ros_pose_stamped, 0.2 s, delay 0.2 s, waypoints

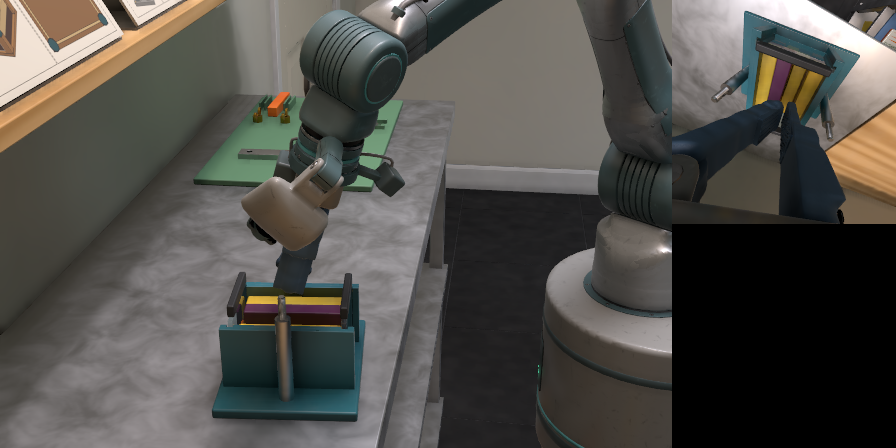R 321 538 121, 30 2 -95, -38 92 -10, 4. Base. Camera -118 1296 574, 41 -81 -41, -90 -44 -2
pose: {position: {x: 0.3213, y: 0.5379, z: 0.1210}, orientation: {x: -0.199, y: 0.968, z: -0.020, w: 0.150}}
gripper: {position: 0.0036}
base: {forward: 0.0000, left: 0.0000, turn_left: 0.000}

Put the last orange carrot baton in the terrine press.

pose: {position: {x: 0.3257, y: 0.5290, z: 0.1410}, orientation: {x: -0.171, y: 0.982, z: -0.008, w: 0.074}}
gripper: {position: 0.0068}
base: {forward: 0.0003, left: -0.0006, turn_left: 0.000}
